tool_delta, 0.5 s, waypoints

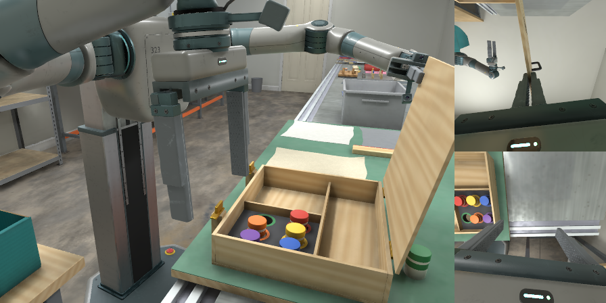R -15 189 391, 8 100 -4, -49 0 -87, 128. L 440 106 771, -35 0 -94, 93 15 -34, 6. Base. Camera 447, 0 35 94, 100 -1 0

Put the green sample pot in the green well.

R500500500500500500500 L554337498500500572501 B500500500
